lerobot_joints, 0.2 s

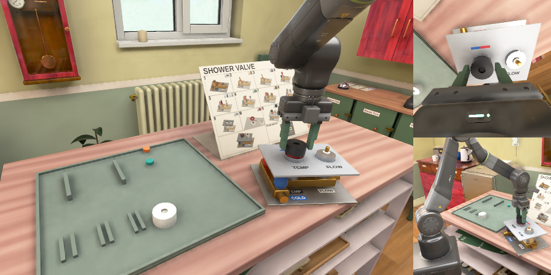R joints -11 35 92 0 53 7, 531 29 124, 0 0 -100, 8 -100 0, 59. Torso joints 491. Base. Camera -36 252 418, 89 1 -45, 3 -100 3
{"j1.pos": -11.4, "j2.pos": 35.2, "j3.pos": 91.6, "j4.pos": 0.1, "j5.pos": 52.9, "j6.pos": 7.0, "grip.pos": 53, "t1.pos": 490.5, "forward.pos": 0.0, "left.pos": 0.0, "turn_left.pos": 0.0}

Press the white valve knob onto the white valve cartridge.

{"j1.pos": -11.8, "j2.pos": 32.9, "j3.pos": 90.8, "j4.pos": 0.1, "j5.pos": 56.0, "j6.pos": 7.4, "grip.pos": 53, "t1.pos": 490.6, "forward.pos": -0.1, "left.pos": 0.0, "turn_left.pos": 0.0}
